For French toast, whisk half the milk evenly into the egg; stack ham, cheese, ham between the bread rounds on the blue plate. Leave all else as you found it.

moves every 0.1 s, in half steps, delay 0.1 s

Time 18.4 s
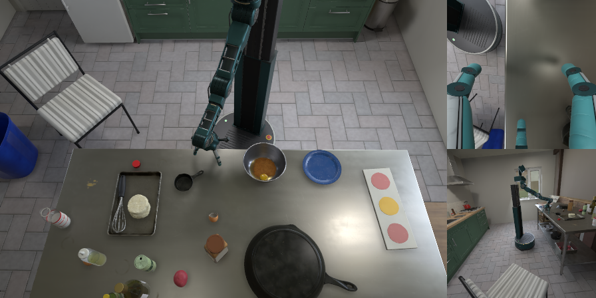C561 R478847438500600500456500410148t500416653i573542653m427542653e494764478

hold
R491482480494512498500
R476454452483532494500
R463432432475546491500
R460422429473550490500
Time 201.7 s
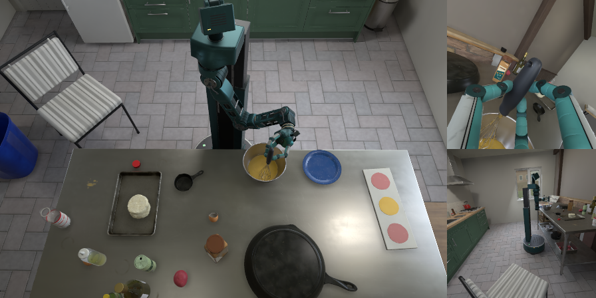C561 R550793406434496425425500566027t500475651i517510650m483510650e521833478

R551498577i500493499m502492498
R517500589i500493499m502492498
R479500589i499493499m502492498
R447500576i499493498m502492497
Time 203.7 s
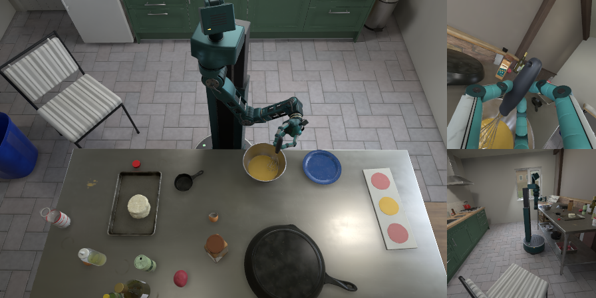C561 R558793422434496425425500566027t500475651i517510650m483510650e528830483

R421498550i500493499m502492498
R409500516i500493499m501492498
R409500480i499493498m501492498
R423500449i499493498m501492498
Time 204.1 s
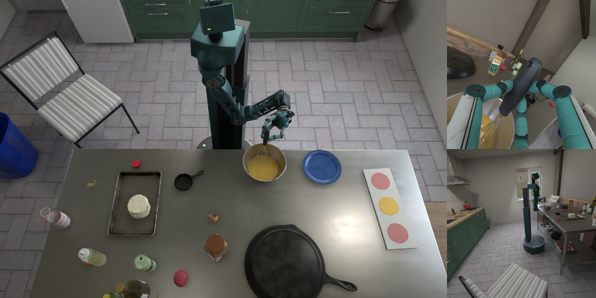C561 R543793430435496424424500565027t500475651i517510650m483510650e517835488

R449500423i499493498m501492498
R492500426i500493499m502492498
R556500467i500493499m502492498
R589498505i500493499m501492498
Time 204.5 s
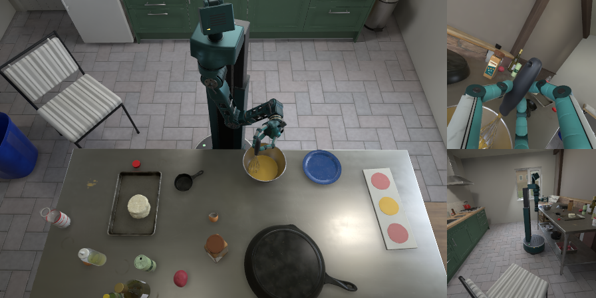C561 R535793417434496425425500566027t500475651i517510650m483510650e510837484

R565498513i499493499m501492498
Ri499493498m502492498
R497500501i499493498m501492498
Ri499493498m501492498
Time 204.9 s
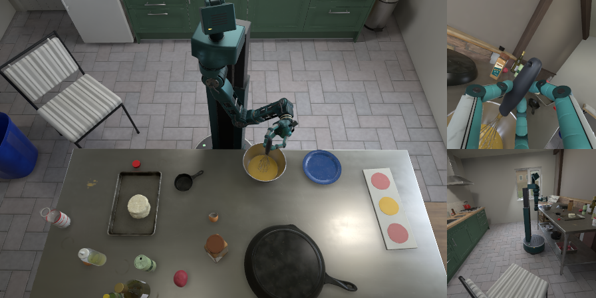C561 R547793418434496425425500566027t500475651i517510650m483510650e519834483

Ri500493499m501492498
Ri500493499m502492498
Ri500493499m502492498
Ri499493498m501492498
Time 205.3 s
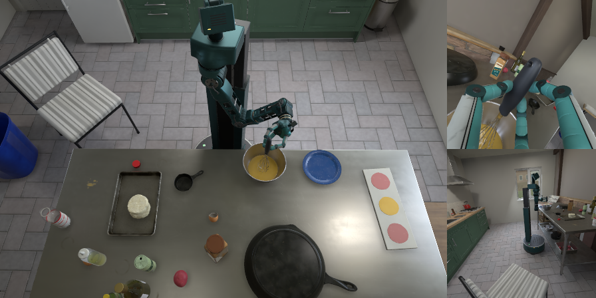C561 R546793418434496425425500566027t500475651i517510650m483510650e519834483

Ri499493498m501492498
Ri499493498m501492498
Ri500493499m501492498
Ri500493499m501492498
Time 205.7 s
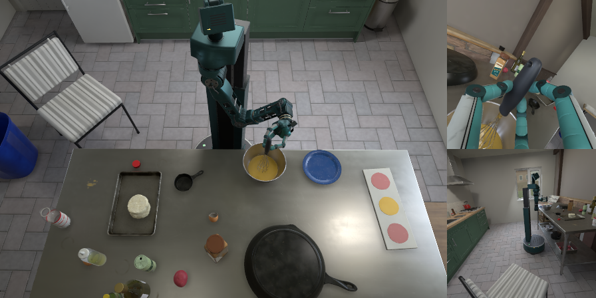C561 R546793418434496425425500566027t500475651i517510650m483510650e519834483

Ri500493499m501492498
Ri499493498m501492498
Ri499493498m501492498
Ri499493498m501492498
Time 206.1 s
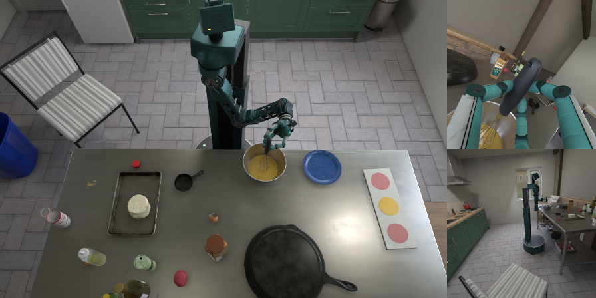C561 R546793418434496425425500566027t500475651i517510650m483510650e519834483

Ri500493499m501492498
Ri500493499m501492498
Ri500493499m501492498
Ri499493498m501492498
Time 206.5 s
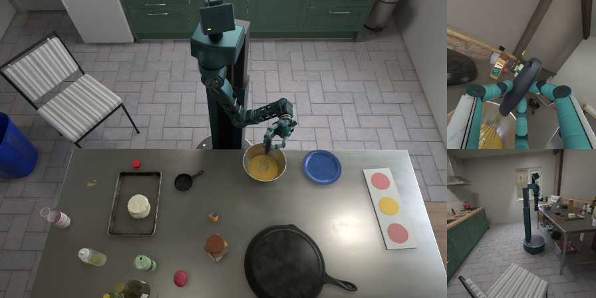C561 R546793418434496425425500566027t500475651i517510650m483510650e519834483

Ri499493498m501492498
Ri499493498m501492498
Ri500493499m501492498
Ri500493499m501492498
